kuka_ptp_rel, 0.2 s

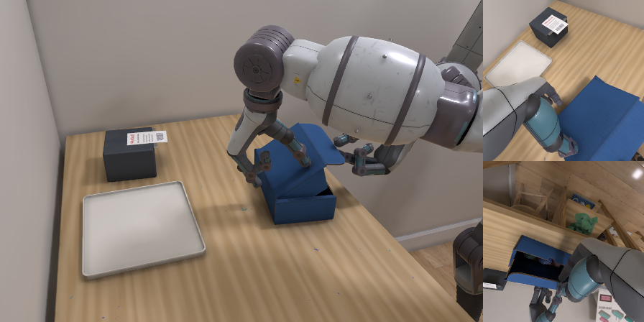R joints 10 23 -37 126 -20 -63 -116, 574 -95 911, 99 -12 7, 10 30 -95, 0, tips 21 41 153, 25 65 155, 9 54 93. L joints 65 4 -49 64 48 -95 17, 715 -97 890, -57 11 -82, -71 44 55, 61, tips 22 -2 153, 22 -113 155, 8 -54 93. Torso joints 542. Base. Camera 1017 542 1321, -29 -81 -50, -94 33 1

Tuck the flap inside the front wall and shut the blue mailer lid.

R: PTP_REL {A1 0.36, A2 -0.16, A3 -0.03, A4 -0.33, A5 0.18, A6 -0.02, A7 -0.06}
R: SET_thumb({thumb_x 0.0, thumb_y -0.7, thumb_z 0.0})
R: SET_index({index_x 0.2, index_y -0.3, index_z 0.0})
R: SET_middle({middle_x -1.0, middle_y -0.5, middle_z 0.4})
L: PTP_REL {A1 0.69, A2 -0.69, A3 -0.37, A4 -1.57, A5 0.14, A6 -0.61, A7 -0.61}
L: GRIP(60.6)
